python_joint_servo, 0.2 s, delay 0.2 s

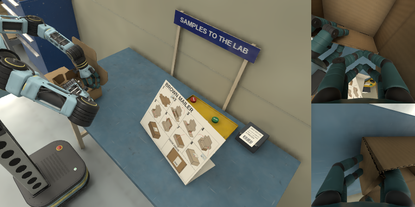R joints 52 57 -99 126 27 -52 -10, 358 -118 41, 34 28 -90, -18 95 23, 3, tips 18 -6 129, 19 14 130, -19 13 130, -19 -6 127. L joints 70 9 -94 90 62 -61 -70, 432 -119 112, 17 -35 -92, 90 43 0, 0, tips 19 6 131, 19 -7 131, -19 -7 131, -19 6 131. Torso joints 775. Base. Camera 18 -972 956, 51 45 -73, 71 -70 6
right.servo_j([0.900, 1.002, -1.725, 2.207, 0.463, -0.911, -0.180])
right.gripper.move(0.003)
right.move_thumb(0.018, -0.006, 0.129)
right.move_index(0.019, 0.014, 0.130)
right.move_middle(-0.019, 0.013, 0.130)
right.move_ring(-0.019, -0.006, 0.127)
left.servo_j([1.214, 0.165, -1.646, 1.567, 1.076, -1.065, -1.214])
left.gripper.move(0.000)
left.move_thumb(0.019, 0.006, 0.131)
left.move_index(0.019, -0.007, 0.131)
left.move_middle(-0.019, -0.007, 0.131)
left.move_ring(-0.019, 0.006, 0.131)
torso.move(0.775)
base.move(0.000, 0.000, 0.000)

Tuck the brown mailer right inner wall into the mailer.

right.servo_j([0.900, 1.004, -1.724, 2.203, 0.462, -0.902, -0.180])
right.gripper.move(0.000)
right.move_thumb(0.018, 0.000, 0.127)
right.move_index(0.019, -0.002, 0.123)
right.move_middle(-0.019, -0.005, 0.121)
right.move_ring(-0.019, -0.001, 0.125)
left.servo_j([1.180, 0.161, -1.663, 1.528, 1.061, -1.021, -1.243])
left.move_thumb(0.019, 0.004, 0.130)
left.move_index(0.019, -0.001, 0.129)
left.move_middle(-0.019, -0.002, 0.128)
left.move_ring(-0.019, 0.002, 0.128)
